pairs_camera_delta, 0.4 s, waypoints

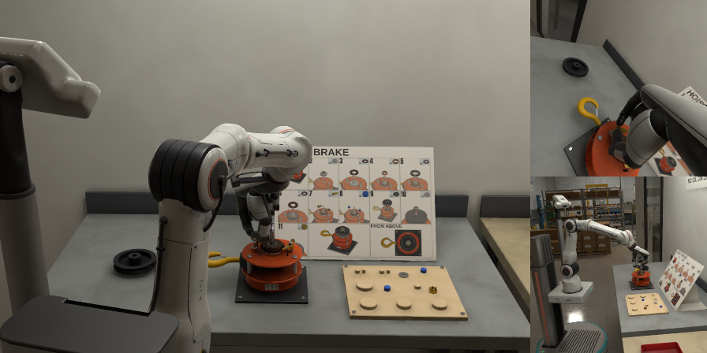R -27 145 1571, 1 93 36, -42 -33 85, 1, tips 24 49 155, 26 80 157, 9 64 89, -15 61 80, -31 59 72. Base. Camera 1648, 0 -93 -36

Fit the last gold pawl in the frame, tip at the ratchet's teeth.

position x=+0 y=+16 z=+6 grip=-1 thumb thumb_x=+1 thumb_y=+10 thumb_z=-4 index index_x=+2 index_y=-9 index_z=-4 middle middle_x=+0 middle_y=+0 middle_z=+0 ring ring_x=+0 ring_y=+0 ring_z=+0 little little_x=+1 little_y=+0 little_z=+0 | base forward=+0 left=+0 turn_left=+0.0
